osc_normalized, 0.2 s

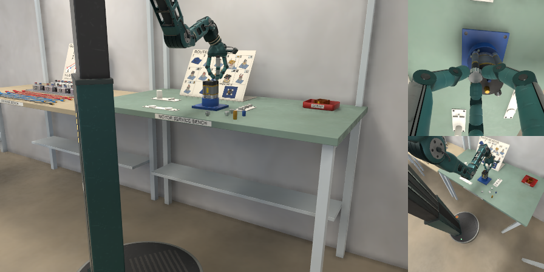R 489 323 1002, 0 0 -100, -99 -17 0, 20, tips 0 -19 151, 16 9 151, -15 8 151. Base. Camera -227 -1204 1166, 38 89 -26, 92 -39 0

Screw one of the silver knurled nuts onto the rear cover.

[0.002, 0.001, 0.001, 0.003, -0.004, 0.304, 0.80, 0.000, 0.008, -0.004, -0.021, -0.007, -0.010, 0.029, -0.014, -0.011, 0.000, 0.000, 0.000]
